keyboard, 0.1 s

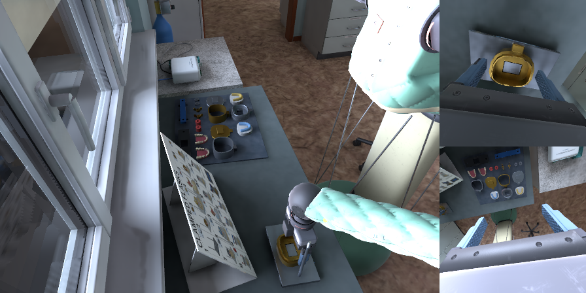R -36 272 1173, 0 100 0, -16 0 99, 110. L 186 825 441, 0 100 0, 14 0 -99, 98. Camera 882, -3 69 72, 100 4 0

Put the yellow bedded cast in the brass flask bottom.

-
